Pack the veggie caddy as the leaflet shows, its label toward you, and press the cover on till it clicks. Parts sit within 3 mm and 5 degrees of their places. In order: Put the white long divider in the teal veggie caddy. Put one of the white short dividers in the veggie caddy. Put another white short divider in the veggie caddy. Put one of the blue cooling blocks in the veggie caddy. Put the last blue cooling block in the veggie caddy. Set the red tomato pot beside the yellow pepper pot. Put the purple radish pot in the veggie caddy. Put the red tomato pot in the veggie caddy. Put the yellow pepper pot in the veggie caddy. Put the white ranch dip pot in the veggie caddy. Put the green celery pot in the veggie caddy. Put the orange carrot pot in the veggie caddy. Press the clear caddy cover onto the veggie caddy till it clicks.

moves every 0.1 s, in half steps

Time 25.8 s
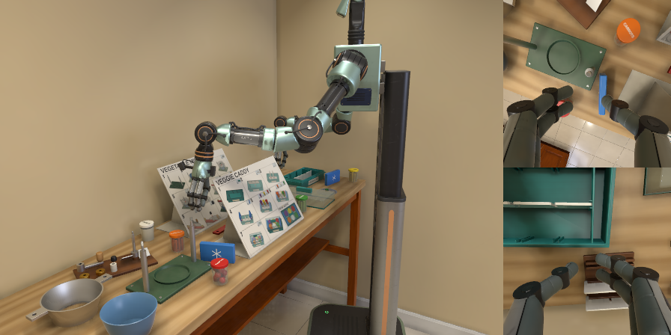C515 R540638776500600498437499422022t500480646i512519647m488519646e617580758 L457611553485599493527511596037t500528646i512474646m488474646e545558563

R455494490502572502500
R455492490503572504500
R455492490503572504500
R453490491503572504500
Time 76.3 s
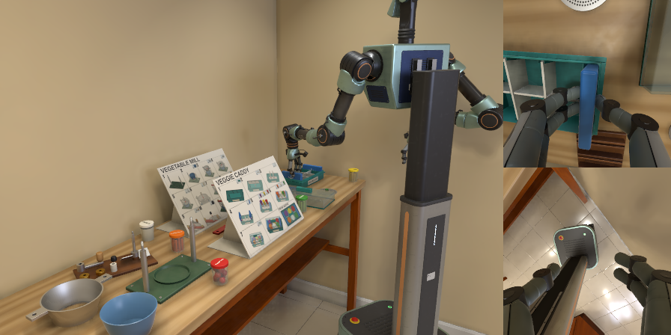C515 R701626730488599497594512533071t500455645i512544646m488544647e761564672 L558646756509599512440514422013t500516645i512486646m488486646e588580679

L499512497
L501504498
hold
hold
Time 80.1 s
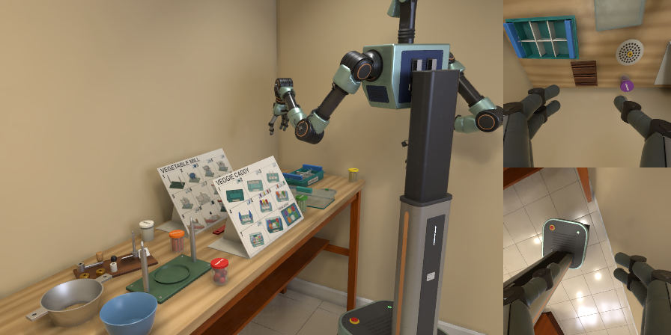C515 R702636728490600499577508563071t500455645i512544646m488544647e755565665 L534584744488595528432513427071t500544645i512456647m488456647e563573666

L500498496 B496513506
B495518509
B494523511
B493528513
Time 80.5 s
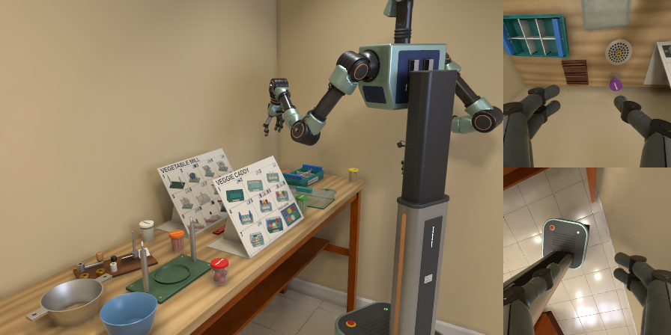C515 R694636723490600499576508565071t500455645i512544646m488544647e749565662 L526584734487595528434513426071t500544645i512456647m488456647e557574658

B491532515
B489536517
B489540519
B488544521
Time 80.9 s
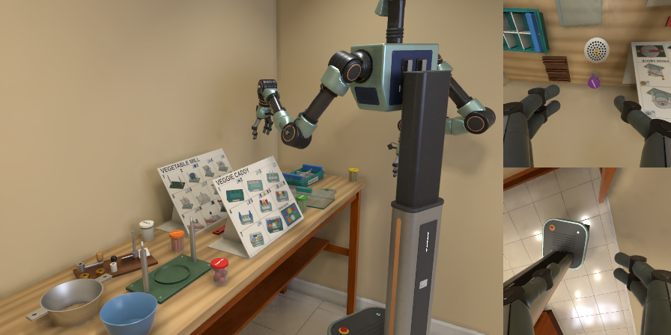C515 R679636714490600499572508569071t500455645i512544646m488544647e738565656 L510584716486595527438513422071t500544645i512456647m488456647e546574643

B487547523
B485551524
B484555526
B483558527
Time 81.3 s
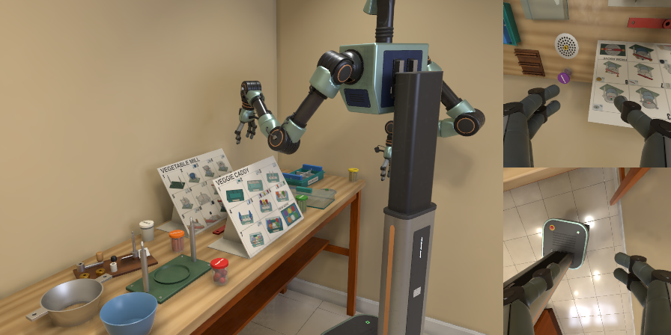C515 R659636700490600498567508574071t500455645i512544646m488544647e722565646 L490584690484595526444513418071t500544645i512456647m488456647e532574620

B482561529
B482564531
B481567532
L500498497 B480569533
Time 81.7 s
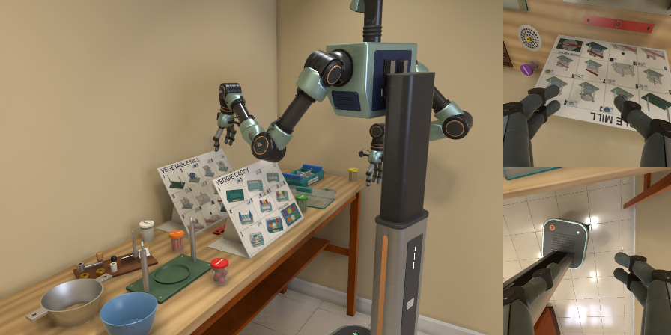C515 R635636680491600497560508579071t500455645i512544646m488544647e703565633 L468584656482595525451513414071t500544645i512456647m488456647e516574590

B479571534
B478573535
B478574535
B478575535
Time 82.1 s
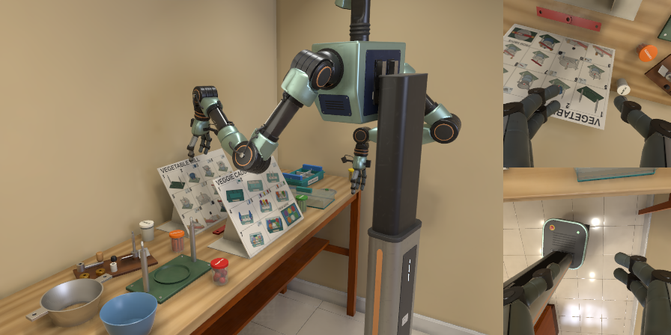C515 R610636655491600496552508585071t500455645i512544646m488544647e683565615 L446584614479595523460513409071t500544645i512456647m488456647e501573555

B478576536
B477577537
B477577537
B477578537
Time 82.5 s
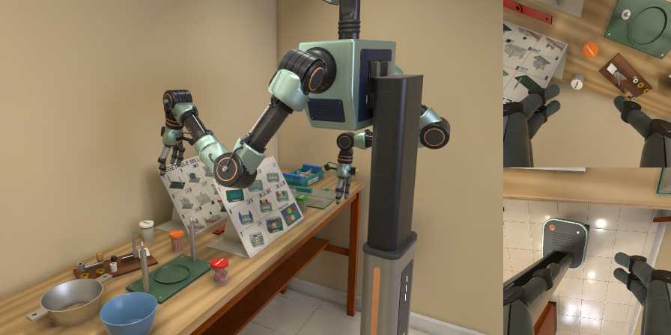C515 R587636627492600495543508590071t500455645i512544646m488544647e664565595 L429584569477595520470513406071t500544645i512456647m488456647e489573515

B477577537
B477576537
B478574536
B478573535
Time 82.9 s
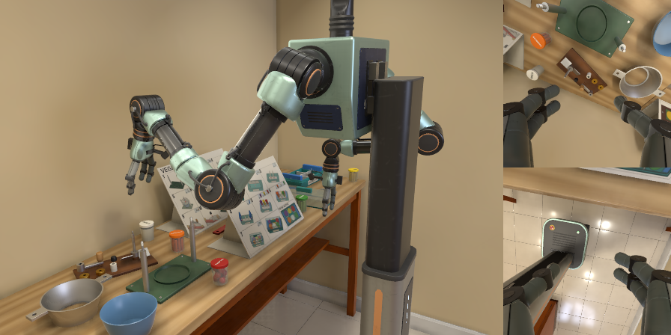C515 R568636596492600495533508594071t500455645i512544646m488544647e647565572 L416584522475595518480513403071t500544645i512456647m488456647e482573475

B478573535
B480570533
B481567532
B481567532
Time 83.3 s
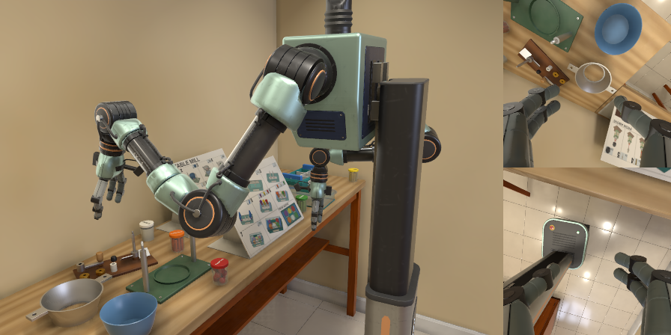C515 R552636566493600494524508597071t500455645i512544646m488544647e634565550 L408584478473595516489513401071t500544645i512456647m488456647e478573437

B481563530
B482560528
B483558527
B485555526
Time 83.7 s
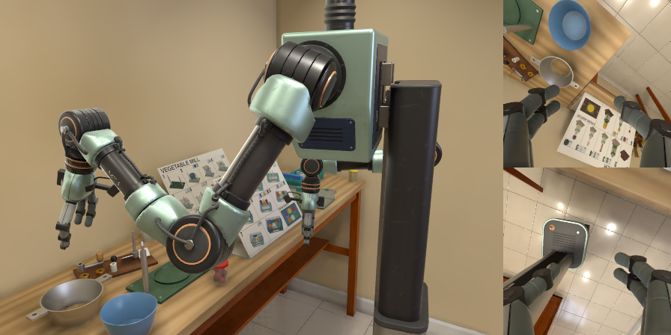C515 R542636539493600493516508598071t500455645i512544646m488544647e624565529 L406584440472595513497513401071t500544645i512456647m488456647e479573404

B486550524
B487547523
B488543521
B489539518
